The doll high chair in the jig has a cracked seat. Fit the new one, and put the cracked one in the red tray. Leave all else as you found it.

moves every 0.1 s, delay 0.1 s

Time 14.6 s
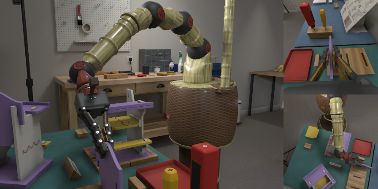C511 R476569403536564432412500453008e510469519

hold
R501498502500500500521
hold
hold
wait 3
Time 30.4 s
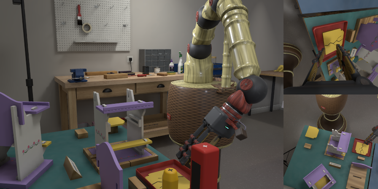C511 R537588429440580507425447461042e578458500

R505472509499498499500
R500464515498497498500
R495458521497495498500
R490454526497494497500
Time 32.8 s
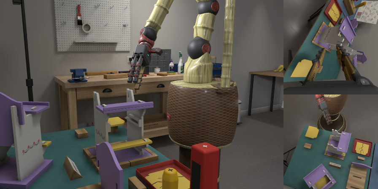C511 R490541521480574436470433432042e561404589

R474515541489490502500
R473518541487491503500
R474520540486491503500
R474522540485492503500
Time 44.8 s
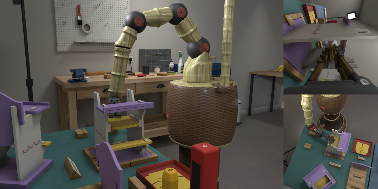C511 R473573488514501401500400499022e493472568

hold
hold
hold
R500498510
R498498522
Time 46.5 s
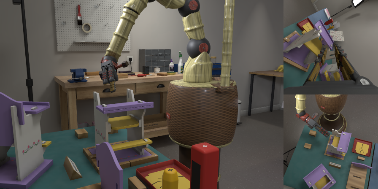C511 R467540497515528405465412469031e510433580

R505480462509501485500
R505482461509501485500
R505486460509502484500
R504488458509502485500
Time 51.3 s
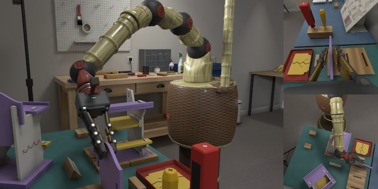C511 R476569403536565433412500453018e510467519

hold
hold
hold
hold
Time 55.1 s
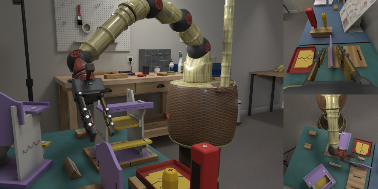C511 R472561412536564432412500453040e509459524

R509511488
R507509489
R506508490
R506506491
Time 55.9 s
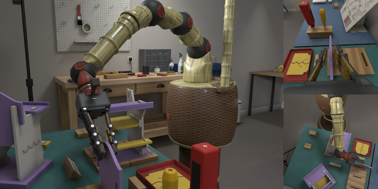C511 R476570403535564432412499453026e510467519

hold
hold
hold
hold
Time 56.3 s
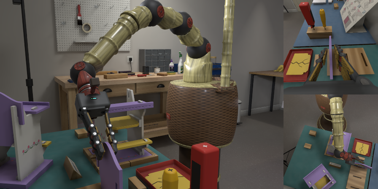C511 R476569403535564432412499453024e510467519

hold
hold
hold
hold
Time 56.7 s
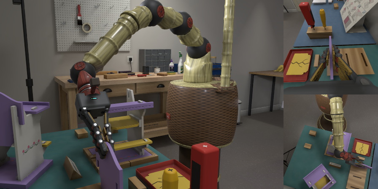C511 R476569403535564432412499453009e510467519

hold
hold
hold
R501489502
R501479502
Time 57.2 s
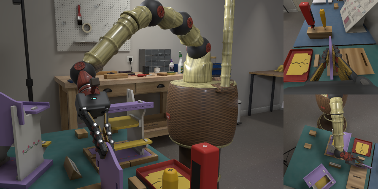C511 R476569403536564432412499453008e510467519

R501468502
R502462502
R501453501
R501447501
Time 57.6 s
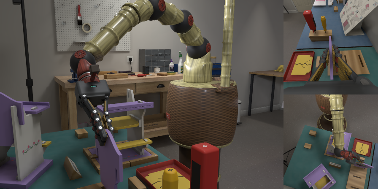C511 R476558403535564432411499454008e512460521

R501444502500500500500
R502445505500501500500
R501445509500503500500
R501447514500506500500
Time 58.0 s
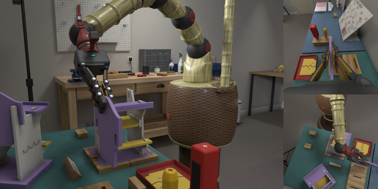C511 R476536404534564431411499454008e516447526

R502450522499510500500
R502455528499514500500
R502464533500517499500
R502474536501517499500
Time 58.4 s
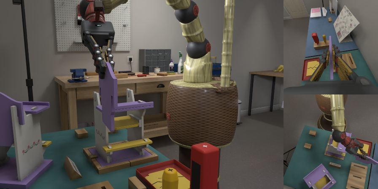C511 R476515412523563426405498469008e525428537

R501483536500518500500
R500488536500518500500
R501490537500518499500
R501490537501518499500
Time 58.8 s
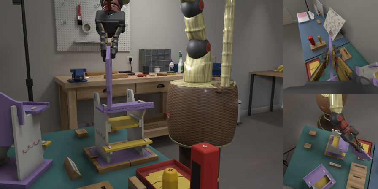C511 R476507428503562422400499496008e537413552

R501490537501519500500
R501490537500519500500
R501491537500518500500
R500492536501518500500
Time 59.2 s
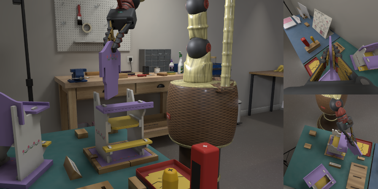C511 R476503444481562424403500524008e549405565

R499493536501519499500
R499494535500519499500
R498495535500519500500
R498495536500519500500
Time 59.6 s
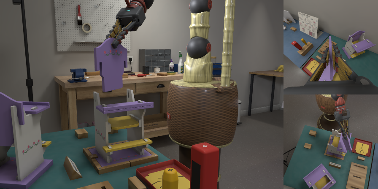C511 R475500459461563432413500550008e560400575

R498496536500519500500
R497497535501519499500
R497498535501519499500
R496502533501518500500
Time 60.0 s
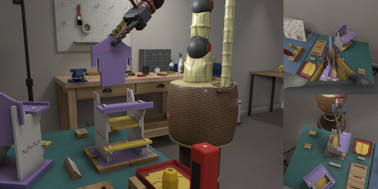C511 R474498475444563446431501572008e566397582

R497510529500516500500
R499519523500513500500
R499526514501508500500
R499529506
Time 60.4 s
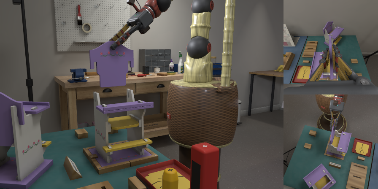C511 R473503487433563461450501587008e568397584

R500525502500501500500
R501517502
R502508502
R502503503
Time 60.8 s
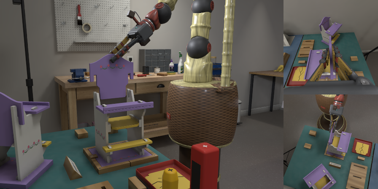C511 R472514488432564464453500588008e565401579

R501500502
hold
hold
hold
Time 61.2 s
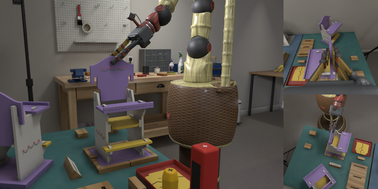C511 R472516489432564464453500588008e565402579

hold
R502505501
R502512501
R501516500500501501500
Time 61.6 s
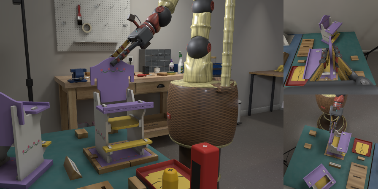C511 R472518489432564464453500588008e564402578

R501516501
R502515501
R502512502
R501507502
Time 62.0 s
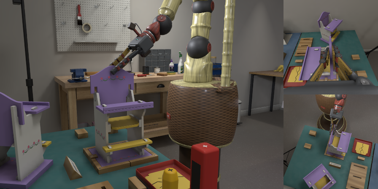C511 R472525488431563464454500589008e562406574

R501503502
hold
hold
hold
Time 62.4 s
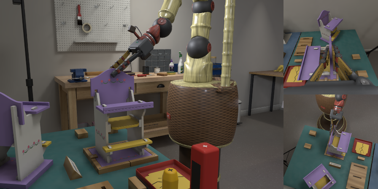C511 R472527488431563464454500589008e561407573

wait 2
R501500501
R501502501
R502503501
R502503501
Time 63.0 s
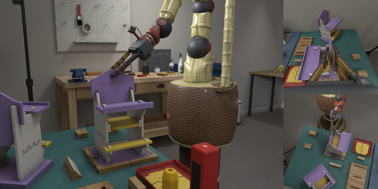C511 R472528488431563464454500589008e561408573

R501502502
R501503502
R501503501
R501503501
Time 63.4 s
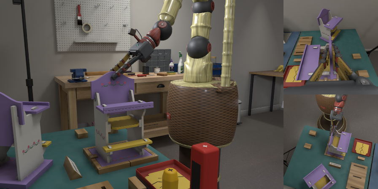C511 R473531488431563464454500589008e561409572

R501503501
R501503502
R501504502
R501504502
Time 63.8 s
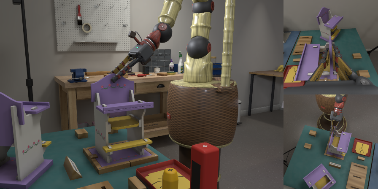C511 R473533488431563464454500589008e560410571

R501503501
R501503501
R501503502
R501503502
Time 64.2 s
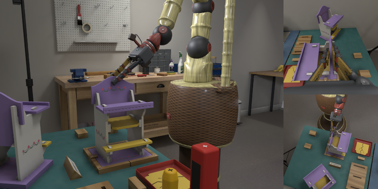C511 R473535488431563464454500589008e559412570

R501502501
R501503501
R501504502
R501504502
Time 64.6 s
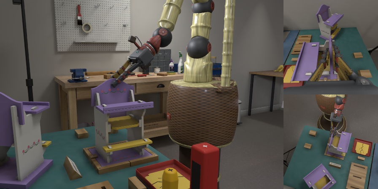C511 R473537488431563464454500589008e558413569

R501503501
R501503501
R501498501
hold
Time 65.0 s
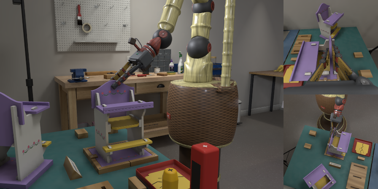C511 R473539488431563464454500589008e558414568

hold
R501498502
hold
hold
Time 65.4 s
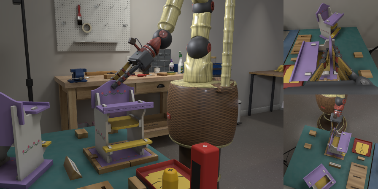C511 R472539488431563464454500589008e558414568

R501498502500500500521
hold
hold
hold
hold
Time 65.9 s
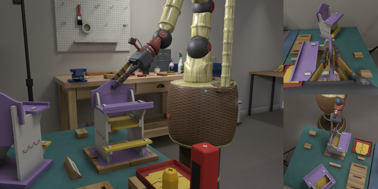C511 R473539488431563464453500589012e558414569

hold
hold
hold
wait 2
R507491504500500500540
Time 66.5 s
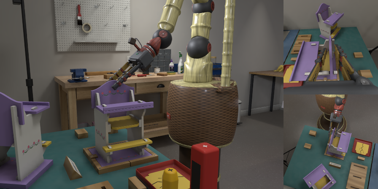C511 R473539488431563464453500589030e558414569

R513482508500500500540
R520471512499500500540
R525464514499500500540
R527459515500500500540
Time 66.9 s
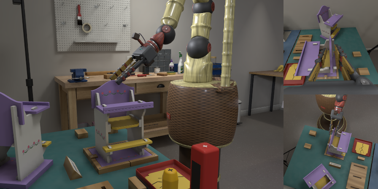C511 R477532491431563464453500588030e563409575

R527459515501500500540
R526460514501500500540
R523463512500500500540
R517471510500500499540
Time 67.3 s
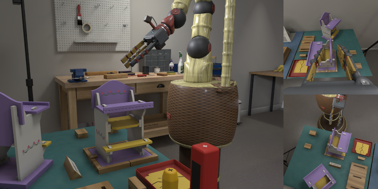C511 R489515497431563464453500588056e574400590

R511481507500500499540
R506489504500500500540
R503494502501500500540
R502497502500500500540
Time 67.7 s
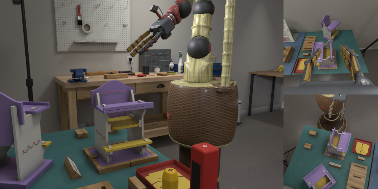C511 R495506500432563463453500588079e579397599

R501498501500500500540
R501498502500500500536
hold
hold
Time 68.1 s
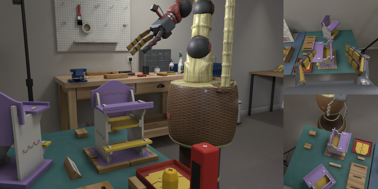C511 R495506500432563464453500588113e579397599

hold
hold
hold
hold
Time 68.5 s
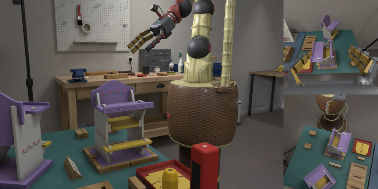C511 R495506500432563464453500588132e579397599

hold
hold
hold
hold
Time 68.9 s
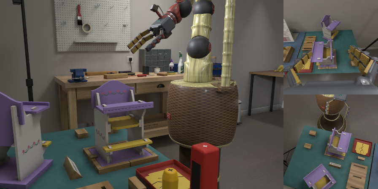C511 R495506500432563464453500588132e579397599

hold
hold
hold
hold
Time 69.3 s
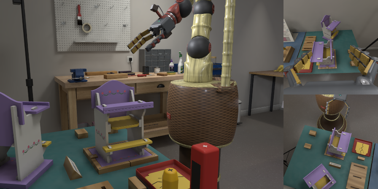C511 R495506500432563464453500588132e579397599

done
